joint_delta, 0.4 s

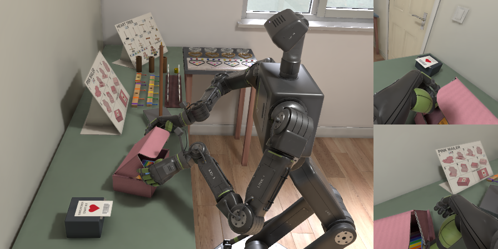R joints 43 50 -73 126 -5 -74 139, 494 -146 887, 55 50 -67, 72 -68 8, 71, tips 15 -2 122, 21 85 125, 4 82 125, -12 79 122, -28 83 110. L joints 24 26 -52 118 -24 -82 135, 516 97 889, 72 -45 -53, -52 -85 1, 0, tips 19 -41 124, 25 -54 126, 4 -44 122, -12 -47 120, -27 -50 109. Torso joints 408. Base. Camera 379 1283 1755, -1 -87 -49, -100 -1 4

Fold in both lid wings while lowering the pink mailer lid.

R608567504522683559300496t501508502i500499500m500502500r500506500l500503499 L500502500499501504500500t497475488i494519491m500501500r500500500l502501499
